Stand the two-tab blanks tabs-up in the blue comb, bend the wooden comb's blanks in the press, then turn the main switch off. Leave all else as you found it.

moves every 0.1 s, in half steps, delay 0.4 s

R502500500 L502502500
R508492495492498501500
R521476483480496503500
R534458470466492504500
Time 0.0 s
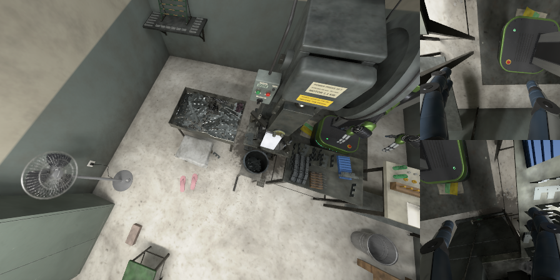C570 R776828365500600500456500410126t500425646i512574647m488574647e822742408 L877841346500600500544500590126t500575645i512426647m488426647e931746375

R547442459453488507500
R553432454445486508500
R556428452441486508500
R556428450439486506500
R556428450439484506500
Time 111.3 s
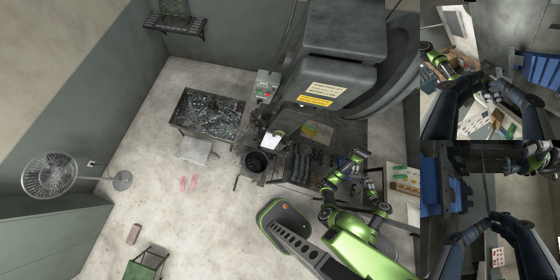C570 R802838269486490599491401489000t500494644i512507646m488507646e751827147 L771825284516569430540561569021t500519646i512482647m488482647e700808252

R463458509538486471500 L485472513463508487500
R463462507538486473500 L485472513461508487500
R463462509538486473500t500524485m500475486 L485472511463508487500
R463464509536486473500 L485474511463506487500
R463464509536486471500 L487474509467506488500
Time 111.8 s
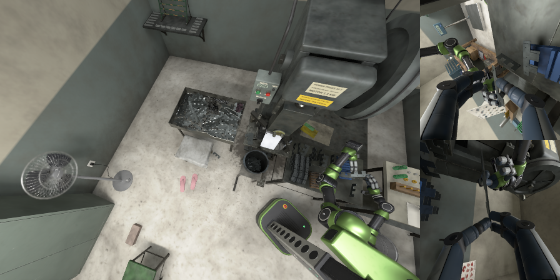C570 R795822271471470591474411462000t500494644i512507646m488507647e751827148 L768819286516546413549573548021t500519646i512482647m488482647e699802260

R469466508532488474500 L490482505476504492500
R473472506528490478500
R484480503519494485500
hold
hold
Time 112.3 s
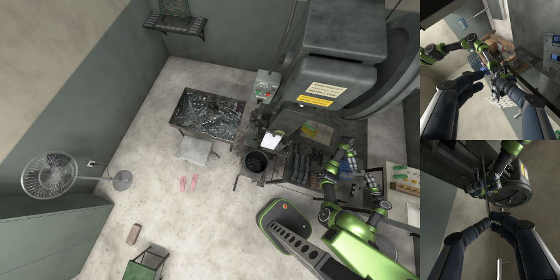C570 R788814273455455578463430439000t500494644i512507646m488506646e752825151 L766814289514521403558578525021t500519646i512482647m488482647e699795267

hold
R498498498
Rt500524486i500480489m500475485
hold
hold
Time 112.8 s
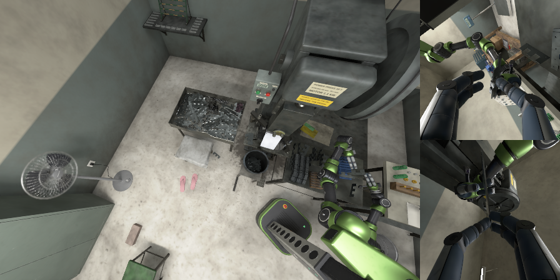C570 R784810274447451569460443429000t500494644i512507646m488506646e753824154 L765812289514515402559578520021t500519646i512482647m488482647e699794268

L501500490508492501500t500494500i500506500m500506500
L499504484516486499500
L500506478522480500500t500494500i500506500m500506500
L498506476524478500500t500494500i500506500m500506500
L498506474524476500500t500494500i500506500m500506500
L500506476524478500500t500494500i500506500m500506500
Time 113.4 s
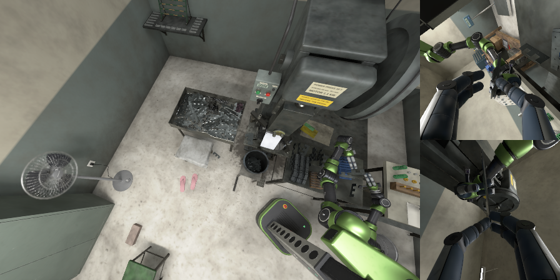C570 R784811274447451569460443429000t500494644i512507646m488506646e753824154 L765812289514516402559578521019t500518646i512483647m488482647e698794268

L499504482516484499500t500498499i500502499m500502499
Lt500491496i500508497m500507497
Rt500523487m500474485 Lt500481489i500515492m500515492
Lt500473483i500522488m500522488
Li500522488
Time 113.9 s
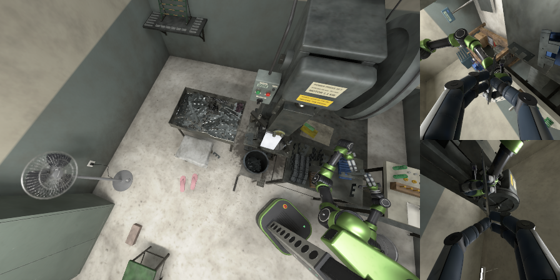C570 R784811274447451569460443429000t500494644i512507646m488506646e753824154 L765814285529531410554572542000t500509646i512492647m488492647e693807259

hold
Lt500476485
hold
hold
Rt500512494i500489495m500486493 L498496498
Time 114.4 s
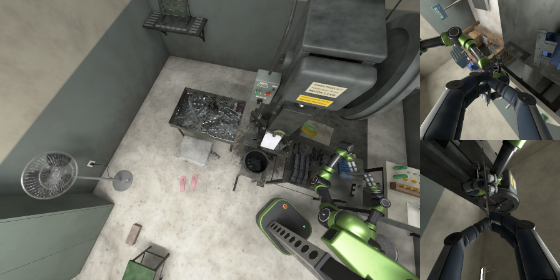C570 R784811274447451569460443429000t500494644i512507646m488506646e753823154 L766815284532535412553571547000t500506644i512493646m488494646e692809257

R500496498t500501500i500499500m500499500 L498496498502500500500
Rt500499500i500501500m500501500
R500498496t500498500i500503500m500503500 L500496500
R509506485496502504500t500497499i500504499m500503499 L501494512504498502500t500481489i500518491m500517492
R520518471490504505500t500493500i500507500m500508500 L502494524510498505500t500484491i500516492m500514493
R526526468479508511500t500492500 L512506529521496510500
R528530470471512516500t500494501m500505500 L522524524531494512500
R526530476465514519500 L531538518539492517500
